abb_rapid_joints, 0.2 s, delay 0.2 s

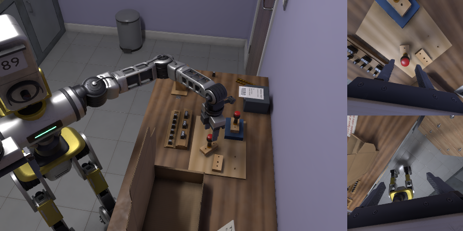R joints 161 20 -131 73 -28 107 -143, 374 -151 449, 0 0 -100, 0 -100 0, 110. L joints 71 85 -62 89 -92 100 -106, 381 517 125, 0 0 -100, 94 -35 0, 55. Torso joints 388. Base. Camera 876 -105 1057, -52 45 -73, 66 75 0
T_ROB_R: MoveAbsJ [161.4,19.7,-131.2,73.2,-28.0,106.7,-142.6], vmax, fine, tool0;
T_ROB_R: g_MoveTo 110.0;
T_ROB_L: MoveAbsJ [71.4,84.6,-61.8,89.2,-92.0,99.6,-106.3], vmax, fine, tool0;
T_ROB_L: g_MoveTo 55.3;
Set_torso [388.4];
Set_base [0.0,0.0,0.0];

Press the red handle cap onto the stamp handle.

T_ROB_L: MoveAbsJ [75.6,89.5,-56.8,100.9,-86.6,108.4,-98.5], vmax, fine, tool0;
T_ROB_L: g_MoveTo 110.0;
